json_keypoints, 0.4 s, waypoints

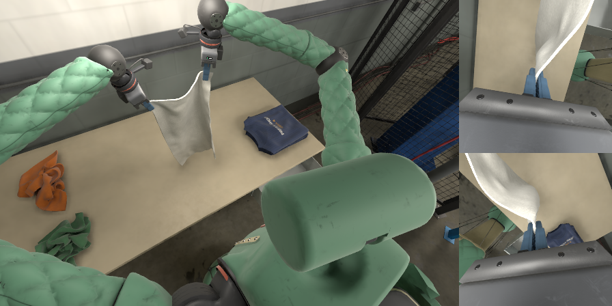R 684 -132 1355, 7 8 -99, 87 -49 2, 3. L 705 84 1287, 7 -36 -93, -100 4 -9, 3. Base. Camera 113 201 1828, 43 -38 -82, -56 -83 9
{"right": {"points": [675.8, -141.6, 1473.9, 673.9, -125.9, 1354.4, 693.8, -137.2, 1354.8]}, "left": {"points": [696.8, 127.3, 1399.2, 694.0, 84.9, 1286.4, 716.4, 84.0, 1288.5]}, "base": [0.0, 0.0, 0.000]}

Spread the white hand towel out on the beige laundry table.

{"right": {"points": [684.3, -146.3, 1474.8, 690.3, -140.3, 1354.6, 710.3, -145.4, 1357.2]}, "left": {"points": [692.8, 114.3, 1437.6, 700.6, 85.3, 1321.0, 720.3, 85.0, 1324.1]}}
